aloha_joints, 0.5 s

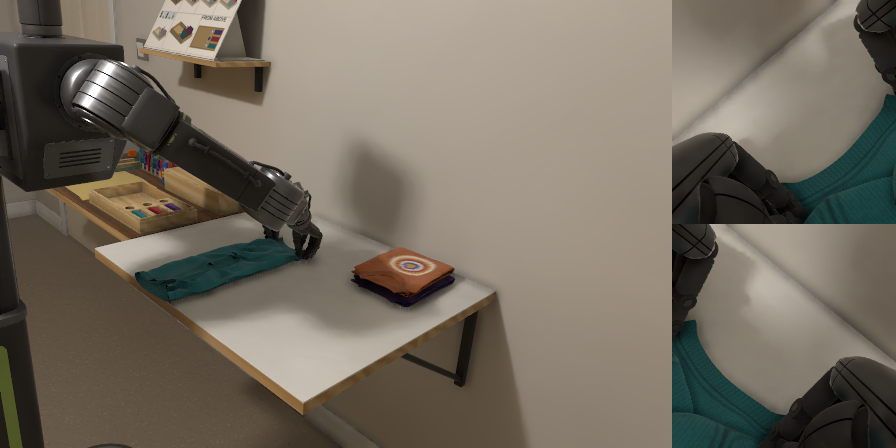R joints 52 22 -77 68 36 -45 54, 605 -74 796, -7 14 -99, 99 10 -6, 0, tips 11 38 103, 18 37 104, 3 45 107, -11 38 102, -23 40 92. L joints 64 18 -97 62 48 -36 59, 611 47 795, -8 -13 -99, -98 18 6, 0, tips 13 -39 103, 19 -46 107, 3 -39 104, -11 -38 102, -23 -40 91. Torso joints 781. Base. Camera -318 -1037 1385, 69 63 -35, 69 -72 7
[1.112, 0.318, -1.701, 1.082, 0.832, -0.634, 1.030, 0.00, 0.013, -0.039, 0.103, 0.019, -0.046, 0.107, 0.003, -0.039, 0.104, -0.011, -0.038, 0.102, -0.023, -0.040, 0.091, 0.909, 0.390, -1.338, 1.179, 0.637, -0.792, 0.936, 0.00, 0.011, 0.038, 0.103, 0.018, 0.037, 0.104, 0.003, 0.045, 0.107, -0.011, 0.038, 0.102, -0.023, 0.040, 0.092, 0.781, 0.000, 0.000, 0.000]

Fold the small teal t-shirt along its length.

[1.127, 0.352, -1.694, 1.155, 0.811, -0.660, 1.052, 0.00, 0.020, -0.074, 0.078, 0.015, -0.018, 0.091, 0.004, -0.031, 0.098, -0.011, -0.038, 0.102, -0.023, -0.040, 0.091, 0.912, 0.419, -1.334, 1.249, 0.616, -0.831, 0.965, 0.00, 0.018, 0.072, 0.080, 0.015, 0.019, 0.093, 0.004, 0.027, 0.097, -0.011, 0.038, 0.102, -0.023, 0.041, 0.092, 0.781, 0.000, 0.000, 0.000]
